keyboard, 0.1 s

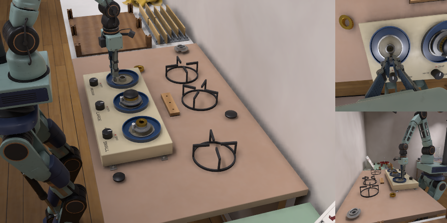R -220 859 1472, 0 100 0, 44 0 -90, 11. Base. Camera 966, 0 59 81, 100 0 0

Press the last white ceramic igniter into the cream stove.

> f3 x11
